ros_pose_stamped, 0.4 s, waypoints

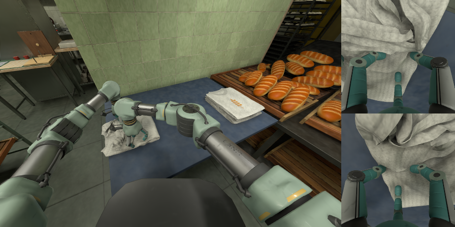R 483 192 23, 1 0 -100, 95 -33 1, 62, tips 0 -39 146, 33 19 146, -34 20 146. L 623 300 27, 0 0 -100, 33 94 0, 62, tips 0 39 147, 33 -20 146, -34 -20 147. Base. Head 0 42. Camera 109 2 564, 74 0 -67, 0 -100 0
right_pose: {position: {x: 0.4832, y: 0.1915, z: 0.0230}, orientation: {x: 0.814, y: 0.581, z: 0.004, w: 0.001}}
right_gripper: {position: 0.0617}
right_thumb: {thumb_x: 0.0000, thumb_y: -0.0391, thumb_z: 0.1465}
right_index: {index_x: 0.0332, index_y: 0.0191, index_z: 0.1464}
right_middle: {middle_x: -0.0338, middle_y: 0.0197, middle_z: 0.1464}
left_pose: {position: {x: 0.6235, y: 0.3001, z: 0.0275}, orientation: {x: 0.166, y: 0.986, z: -0.001, w: 0.002}}
left_gripper: {position: 0.0617}
left_thumb: {thumb_x: 0.0000, thumb_y: 0.0385, thumb_z: 0.1469}
left_index: {index_x: 0.0334, index_y: -0.0200, index_z: 0.1463}
left_middle: {middle_x: -0.0339, middle_y: -0.0195, middle_z: 0.1466}
base: {forward: 0.0000, left: 0.0000, turn_left: 0.000}
head: {pan: 0.000, tilt: 0.735}

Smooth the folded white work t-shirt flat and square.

right_pose: {position: {x: 0.4831, y: 0.1911, z: 0.0198}, orientation: {x: 0.815, y: 0.580, z: 0.002, w: -0.006}}
right_gripper: {position: 0.0639}
right_thumb: {thumb_x: 0.0000, thumb_y: -0.0394, thumb_z: 0.1457}
right_index: {index_x: 0.0342, index_y: 0.0201, index_z: 0.1472}
right_middle: {middle_x: -0.0341, middle_y: 0.0198, middle_z: 0.1467}
left_pose: {position: {x: 0.6134, y: 0.3203, z: 0.0266}, orientation: {x: 0.161, y: 0.987, z: -0.002, w: 0.003}}
left_gripper: {position: 0.0612}
left_thumb: {thumb_x: 0.0000, thumb_y: 0.0393, thumb_z: 0.1465}
left_index: {index_x: 0.0336, index_y: -0.0192, index_z: 0.1464}
left_middle: {middle_x: -0.0337, middle_y: -0.0188, middle_z: 0.1463}
base: {forward: -0.0002, left: 0.0003, turn_left: 0.000}
